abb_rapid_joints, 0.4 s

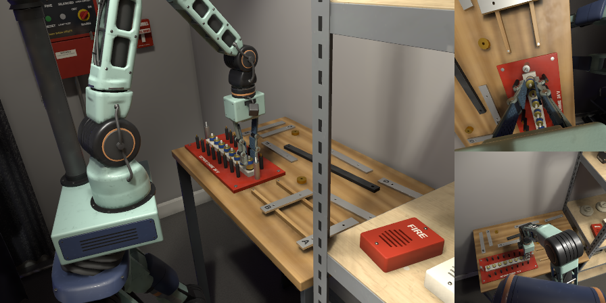R joints -23 14 -2 126 1 40 95, 377 135 67, 0 0 -100, -96 -26 0, 21. Torso joints 336. Base. Camera 109 -840 577, 19 88 -44, 96 -25 -10
MoveAbsJ [-22.8,14.0,-1.9,125.8,0.9,40.3,95.2], vmax, fine, tool0;
g_MoveTo 20.6;
Set_torso [335.8];
Set_base [0.0,0.0,0.0];

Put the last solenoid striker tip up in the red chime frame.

MoveAbsJ [-22.8,15.1,-1.9,126.3,0.9,38.6,95.1], vmax, fine, tool0;
g_MoveTo 12.7;
